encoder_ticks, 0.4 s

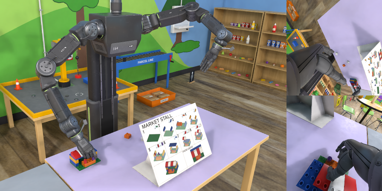R joints 4 63 -58 75 132 -11 -43, 331 -377 58, -16 37 -91, 99 2 -17, 35, tips 12 6 93, 12 71 94, 5 37 62, -8 34 56, -18 32 50. L joints 122 50 -145 79 141 -81 120, 497 310 441, 2 -80 -60, 53 -50 69, 81, tips 13 10 103, 18 -89 104, 3 -90 105, -11 -90 102, -24 -88 86. Torso joints 915. Base. Camera 1355 -1003 865, -67 64 -37, 68 73 3
2096,2759,1392,2902,3554,1919,1564,35,12,6,93,12,71,94,5,37,62,-8,34,56,-18,32,50,3432,2619,393,2949,3653,1130,3415,81,13,10,103,18,-89,104,3,-90,105,-11,-90,102,-24,-88,86,915,0,0,2048

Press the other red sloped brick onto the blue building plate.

2097,2780,1388,2935,3549,1935,1580,34,11,7,93,12,71,94,5,37,62,-8,34,55,-17,32,50,3434,2621,392,2952,3652,1131,3416,81,13,10,103,18,-89,104,3,-89,105,-11,-90,102,-24,-88,86,915,0,0,2048
